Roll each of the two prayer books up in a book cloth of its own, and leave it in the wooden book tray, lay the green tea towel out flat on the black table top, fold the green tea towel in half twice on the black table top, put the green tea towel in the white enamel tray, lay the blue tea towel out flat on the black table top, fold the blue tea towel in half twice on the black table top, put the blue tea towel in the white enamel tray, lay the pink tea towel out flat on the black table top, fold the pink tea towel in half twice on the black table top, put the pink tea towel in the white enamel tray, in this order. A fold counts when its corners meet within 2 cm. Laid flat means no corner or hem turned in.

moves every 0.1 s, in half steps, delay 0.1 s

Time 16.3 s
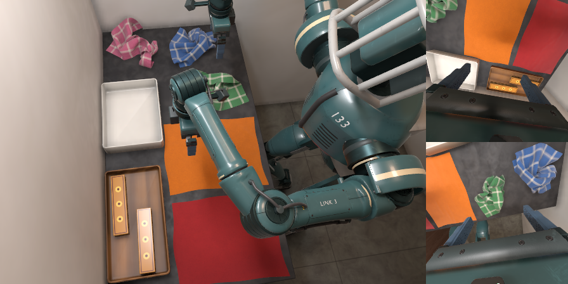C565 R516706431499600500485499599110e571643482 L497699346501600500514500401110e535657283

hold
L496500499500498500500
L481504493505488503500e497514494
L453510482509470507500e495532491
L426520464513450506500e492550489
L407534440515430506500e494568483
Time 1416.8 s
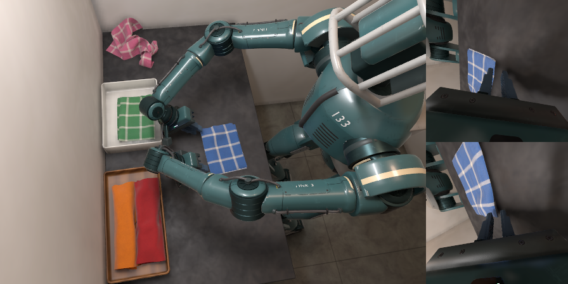C565 R502757378561579503422561488017e518697428 L508758342560579514422561488019e531682297

R494482501498500518500e500476528 L495480497498500518500
R496478501497500521505e503474536 L495476497497500523503
R496476503495500521500e505476538 L495476497497500523500
R497478505497500521500 L497476496497500521500
R496480503498500518500 L497480496498500516500
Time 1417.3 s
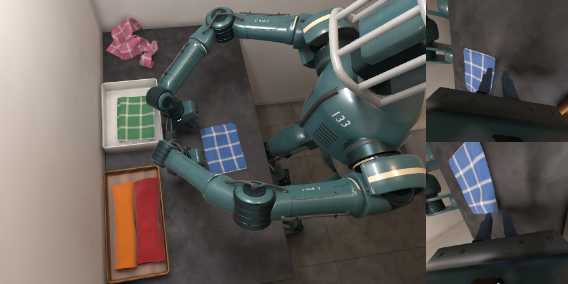C565 R501751379547589501412546487022e519690437 L507753341545589512412546487022e532669290

R498484502498500514503 L497484496500500514500
R502492502497500508500 L499490496
R508498499499500506503 L501492494501500504503
R512502498501500506500 L503492490503502506500
R514502500501500506503 L502488486505502505500
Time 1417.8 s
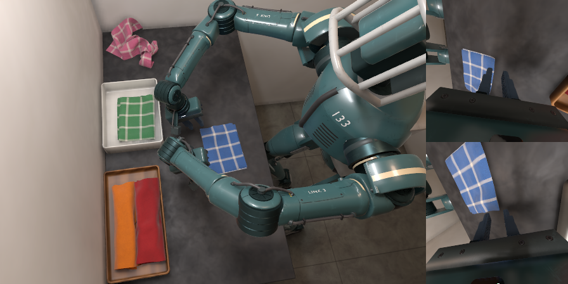C565 R502749379538593500408537486028e520689442 L507750339537592512409539487025e534663285

R518500500499500508500 L504486485505502505500
R520500499499500508503 L504486483505502505500
R520500499499500510500 L504486483505502507500
R522502499499500510504 L505484481505502507500
R524502499499500510500 L505482479505502507503
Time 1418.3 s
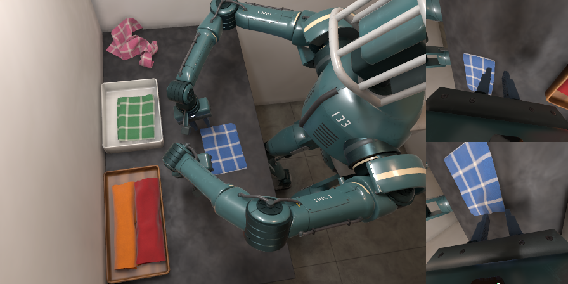C565 R507749379529596500405529486038e522688446 L508746335532593516406534490025e537658278

R524502499502498512504 L505484479507504507500
R524500501502498512500 L505482479507504507500
R524500499500500512504 L505482479505502509500
R524502499500500512500 L505482479505502509500
R526502498500500512504e503492510 L505482479505504507500
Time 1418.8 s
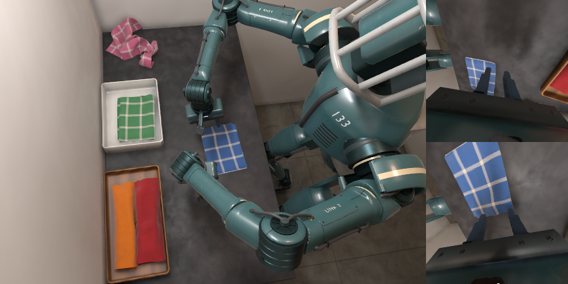C565 R514750378518598500403518486046e524688450 L510741329525595521404526495028e542654268

R526500498499500510500 L503482477505504507500
R524498499499500510504 L503482479505502509500
R522500499499500510500 L505484481505502507500
R520502499499498510500 L506486483505502507503
R520502499499498510500 L504486483505502507500
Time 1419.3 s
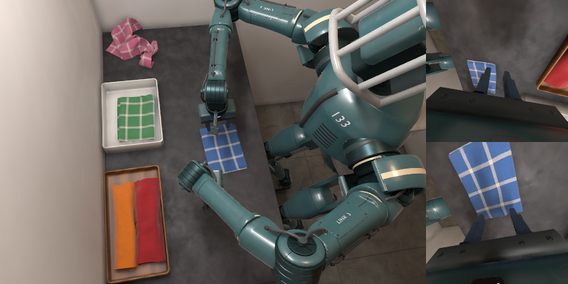C565 R521750378507600500401507485054e524687452 L511736323517595525402518498031e547651260

R518500500501500508504 L504486483505502505500
R516500500501500506500 L504488485503502506500
R514500500501500506500 L502492488503502506500
R512502500501500506500 L501492490
R508502501 L501494494502502502500
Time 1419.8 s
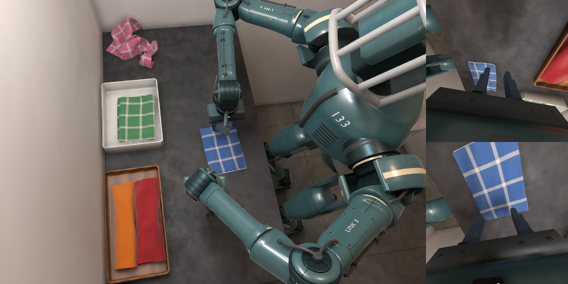C565 R524750378501600500401501485058e525687452 L512733320514595528401514500031e552649255

R504500499500500502500
L500500498
hold
R500500500 L500500500
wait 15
R498504502500498498500
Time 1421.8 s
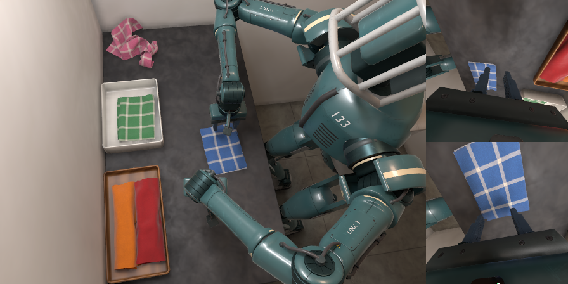C565 R525750378500600500401500485058e525687452 L512733319513595528401514501031e552649254

R497508505499494496500
R497512505499492494500
R495514505499492494500
R497516505499494494500
R497516505501496496500
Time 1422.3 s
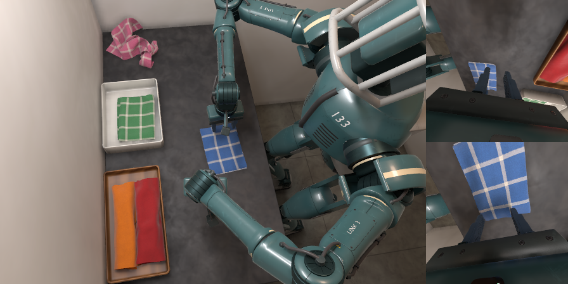C565 R524754379505600500402504479058e525688453 L512733319513595528401514501031e552649254

R498514502
R500514500500498500500
R502514500
R500514502
R500514500
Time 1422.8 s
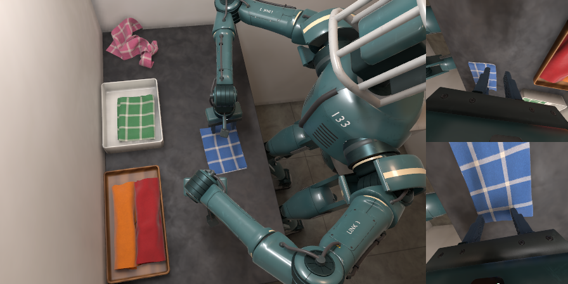C565 R524757380505600501403505478058e526690453 L512733319513595528401514501031e552649254

R500514500
R502512500
R502512500
R500510500
R500506500
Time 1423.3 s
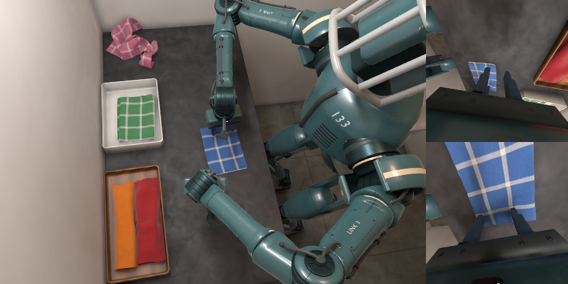C565 R524761380505600500403505478058e526692452 L512733319513595528401514501031e552649254

hold
R500502500
hold
R500500500
hold
R500500500
R500502500
hold
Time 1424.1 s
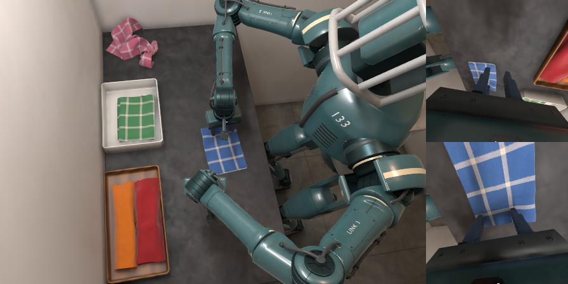C565 R524761380505600501403505478058e526692452 L512733319513595528401514501031e552649254

R500502500
R500502500
hold
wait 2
R502504500
R502506500
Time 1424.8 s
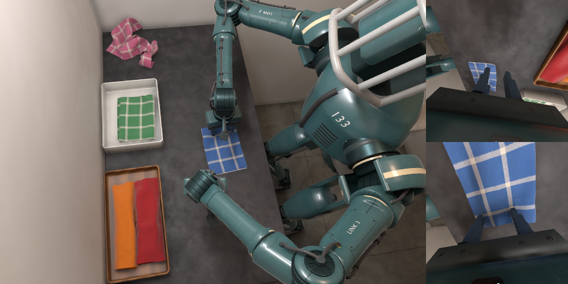C565 R524762380505600501403505478058e526693452 L512733319513595528401514501031e552649254

R502508500
R502508500
R502506502
hold
hold
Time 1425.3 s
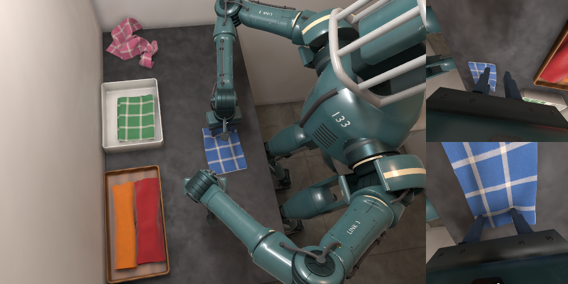C565 R524763380504600500403504478058e526693452 L512733319513595528401514501031e552649254

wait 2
R502500500
R502494500
R502490500
R500484498
R500482498
R500482498
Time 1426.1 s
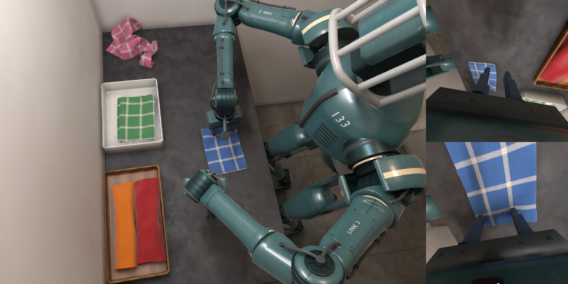C565 R524760379505600501403505478058e526692452 L512733319513595528401514501031e552649254

R500484498500500502500
R499486496
R499490494
R497490494500500502500
R497490492
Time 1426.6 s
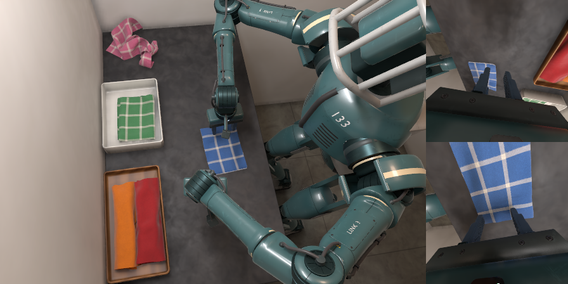C565 R524757378504600501403504478058e525690452 L512733319513595528401514501031e552649254

R496492488498498502500
R496494486498498502500
R496494488
R497494490500500502500
R497496492501498504500
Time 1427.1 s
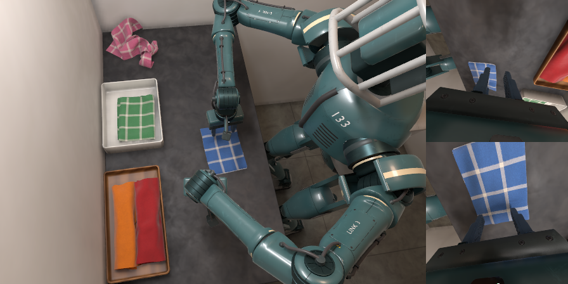C565 R523754375502600500403502477058e524690449 L512733319513595528401514501031e552649254

hold
R500500498500500500500
hold
hold
hold
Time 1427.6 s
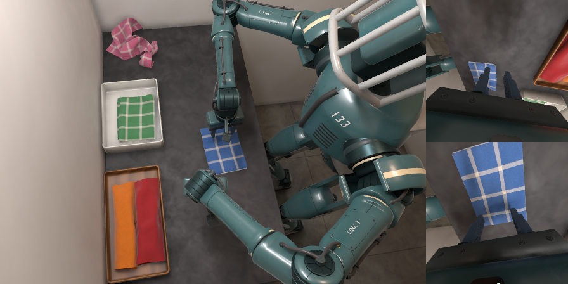C565 R523754375501600500403501477058e523690448 L512733319513595528401514501031e552649254

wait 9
R500504500
R500508500
R500510500
R500512498
R500514498
R500516498
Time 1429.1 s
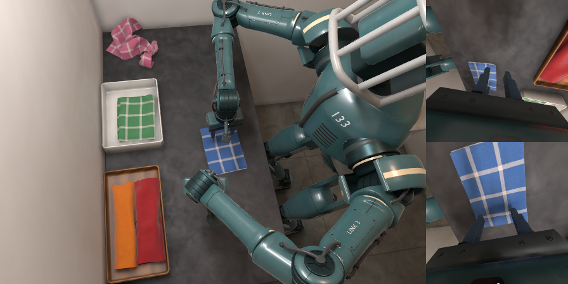C565 R523757374501600500403501477058e523691448 L512733319513595528401514501031e552649254

R500516498
R500514498500500502500
R500514498
R500512500
R498510500
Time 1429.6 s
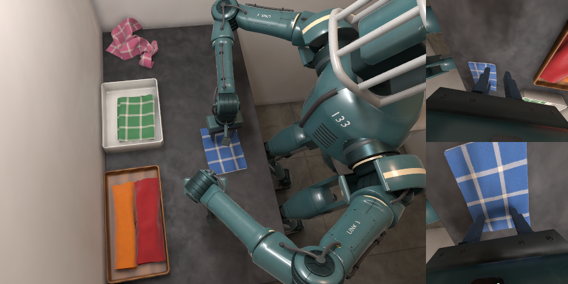C565 R523761374500600500403500477058e523693447 L512733319513595528401514501031e552649254

R498506500
R500504498
hold
hold
hold
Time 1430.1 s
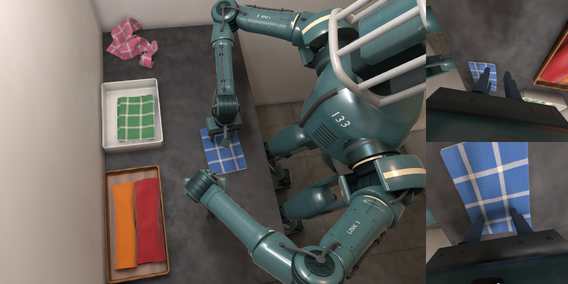C565 R523762374500600500403500477058e523694447 L512733319513595528401514501031e552649254

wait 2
R500502500
R500504500
R500504500
R500504500
R500504500
R500504500
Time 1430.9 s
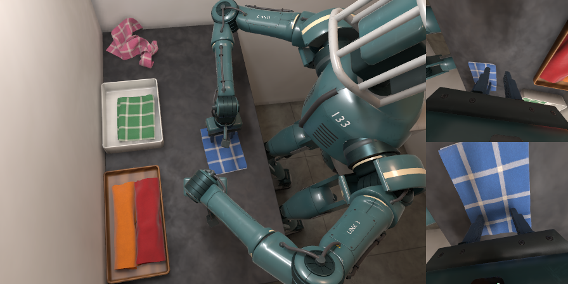C565 R523763374500600500403500477058e524694447 L512733319513595528401514501031e552649254

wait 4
R500502502
R500504502
R500504500
R500504500
hold
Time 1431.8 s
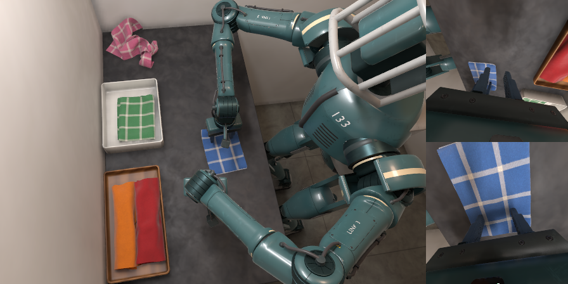C565 R523763374500600500403500477058e524695447 L512733319513595528401514501031e552649254

hold
R501504504
R500504512500502500500
R499504520500504500500
R498504527500504500500
R496504529500506500500 L500500500
R496504533500506500500
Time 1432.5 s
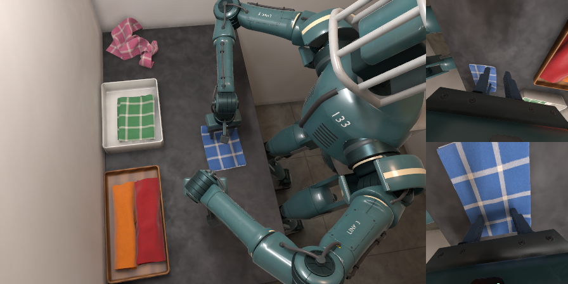C565 R522763379500600500402500480058e526694452 L512733319513595528401514501031e552649254

R497504537500508500500
R495504537500508500500
R495504539500508500500
R495504539502508500500
R497504539502508500500
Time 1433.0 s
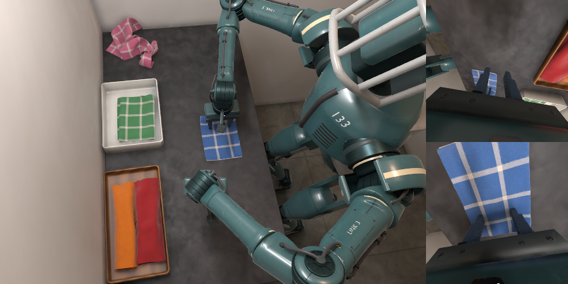C565 R521763388500600500401500487058e531692461 L512733319513595528401514501031e552649254

R497504537500510500500
R497504537500510500500
R497504537500510500500
R499504534500512500500
R499504534502514500500
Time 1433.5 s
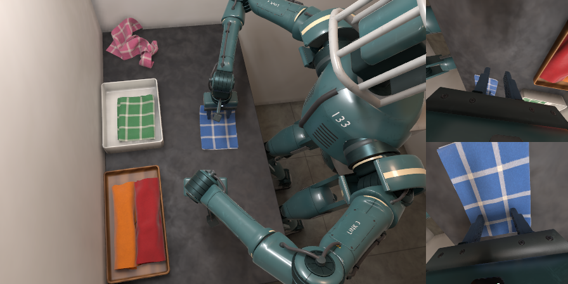C565 R520763397500600499400500496058e538691468 L512733319513595528401514501031e552649254

R499504536502514500500
R499504538500514500500
R501504538500516500500
R503504536500518500500
R503504536500518500500
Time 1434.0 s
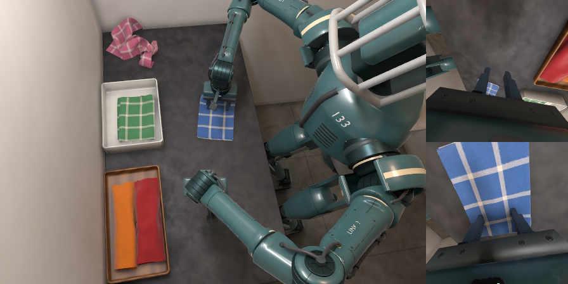C565 R520763407500600499401500510058e545689475 L512733319513595528401514501031e552649254

R501504536502518500500
R501504536502518500500
R503504536500518500500
R505504534500518500500
R505504534500520500500
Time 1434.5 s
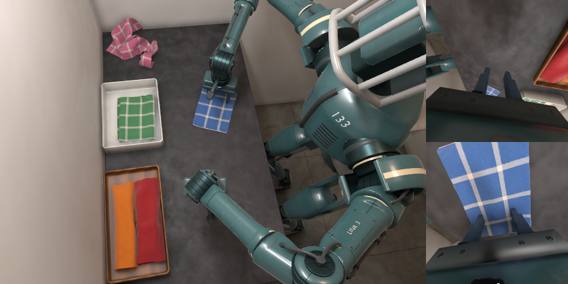C565 R521763416500600499404500527058e552687480 L512733319513595528401514501031e552649254

R505504534502520500500
R505504534502520500500
R506504531500520500500
R506502531500520500500
R506502531500520500500
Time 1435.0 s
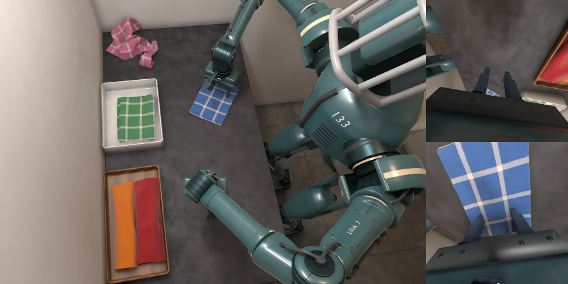C565 R522763425500600500411500545058e559684485 L512733319513595528401514501031e552649254

R508504531500522500500
R510504531502522500500
R510504531502524500500
R510504531500524500500
R512504529500522500500
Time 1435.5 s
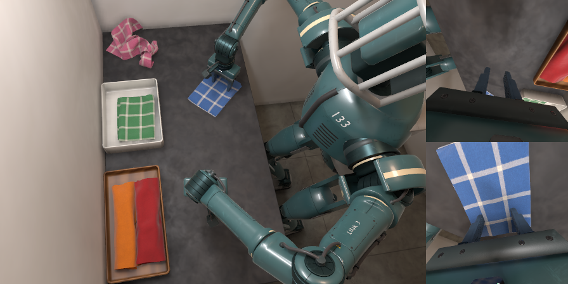C565 R524763432500600500421500561058e567682488 L512733319513595528401514501031e552649254

R512504529500522500500
R512502527500524498500
R513502524502522498500
R513504522502520500500
R515504520500520500500
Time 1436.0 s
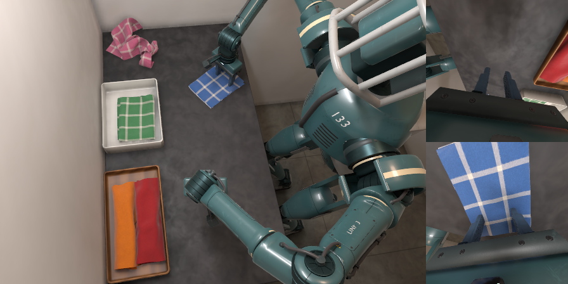C565 R527763439500600500435500576058e573679490 L512733319513595528401514501031e552649254

R517504518500522500500
R519504518500522500500
R519504518500522500500
R521504517502522500500
R523502517502522498500
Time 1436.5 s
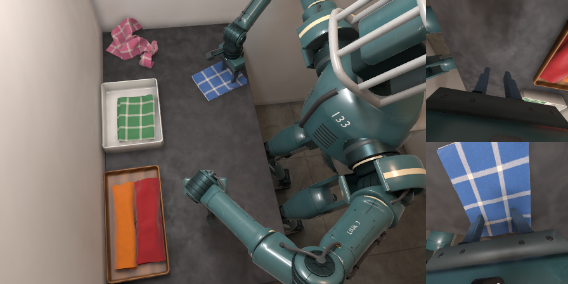C565 R532763443499600500451500587058e580676491 L512733319513595528401514501031e552649254

R523504517500522498500
R522504515500522500500
R522502515500520500500
R522504515500520500500
R520504513500520500500
